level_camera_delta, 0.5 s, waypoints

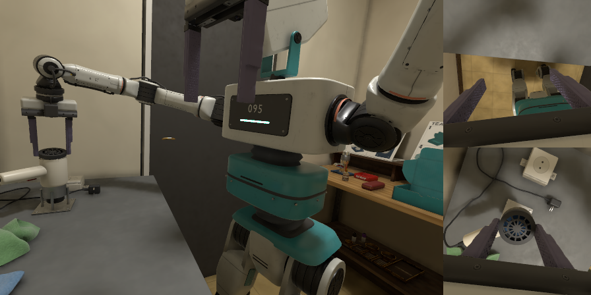R -534 156 674, -12 98 15, 77 0 64, 70. L -14 -29 340, 0 100 0, -63 0 78, 128. Base. Camera 351, 1 16 99, 100 -7 0

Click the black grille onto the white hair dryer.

R497502503495500496490 L500500500 B500500500
